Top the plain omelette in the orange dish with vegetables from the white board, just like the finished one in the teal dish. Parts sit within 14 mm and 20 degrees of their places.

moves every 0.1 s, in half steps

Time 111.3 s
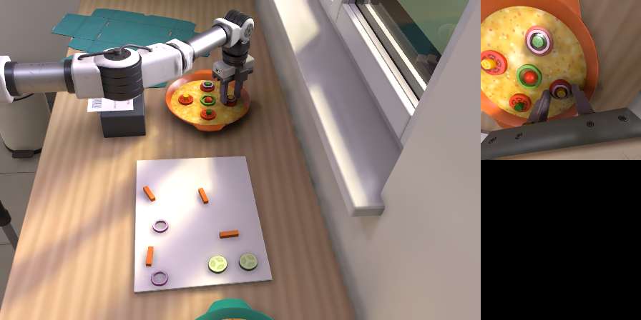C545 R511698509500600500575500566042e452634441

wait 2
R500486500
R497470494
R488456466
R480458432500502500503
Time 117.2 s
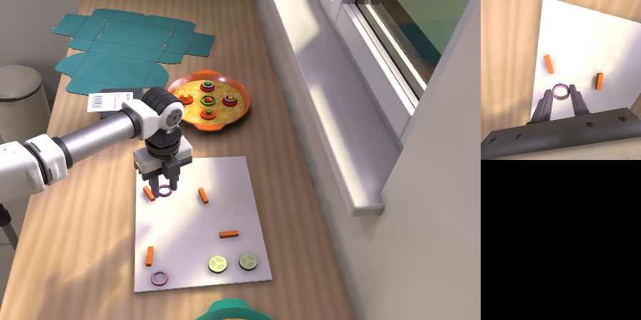C545 R476689414500600500582500557033e409624351

R505494609500504500500
R504498610
R504500610500502500500
R505500609500504500500
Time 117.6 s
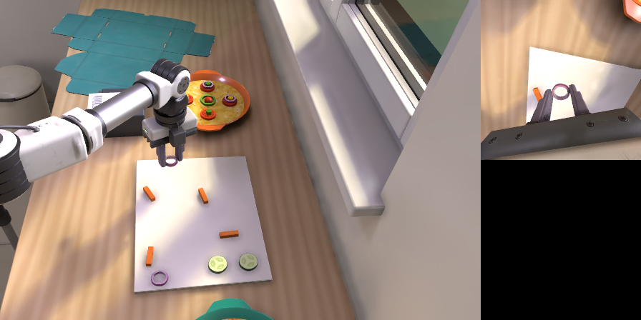C545 R477688437500600500584500555033e423623362

R505500609
R505500609
R504500610501502499500
R504500610501504499500
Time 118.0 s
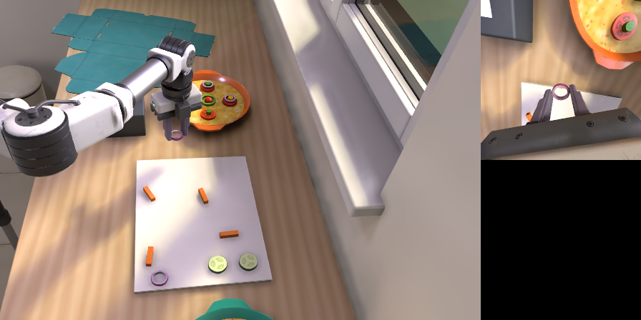C545 R477688459500600500585500553033e435622377

R502500609
R504498607500502500500
R505498609500502500500
R504500610501504499500
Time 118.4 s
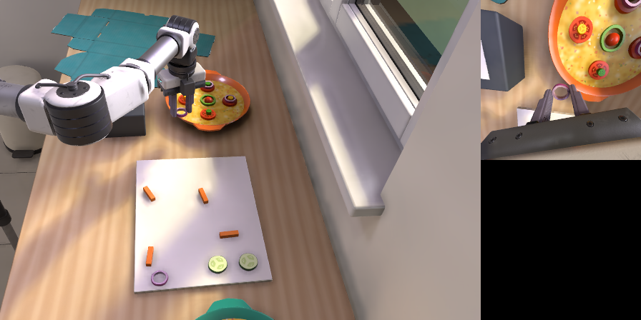C545 R478688481500600499586501551033e445622395

R502502609501504499500
R502504606
R504504599500502500500
R504506576
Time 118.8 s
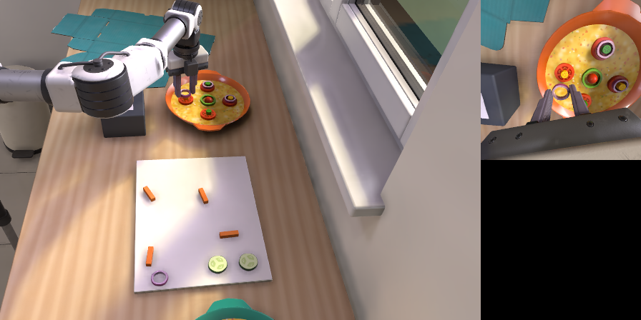C545 R478689502499600499587501550033e451623414

R503506548
R502504521
hold
hold
hold
